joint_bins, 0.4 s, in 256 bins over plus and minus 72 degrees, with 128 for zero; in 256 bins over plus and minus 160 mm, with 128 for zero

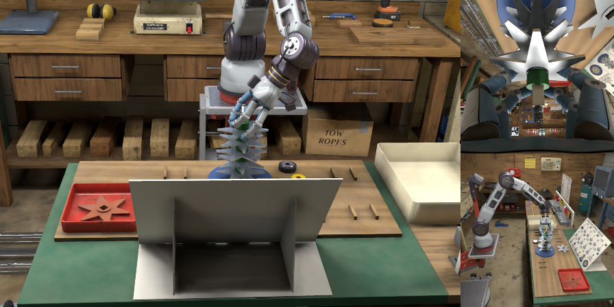R joints -9 27 104 -41 62 33, 809 -58 188, 1 -58 -81, 100 1 0, 65, tips 18 -40 147, 18 41 147, -18 16 142, -18 -17 142. Torso joints 422. Base. Camera 2215 -193 844, -88 7 -47, 7 100 3

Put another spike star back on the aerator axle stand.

128 128 128 128 128 128 169 128 121 128 128 135 128 128 147 132 128 109 132 128 128 128 128
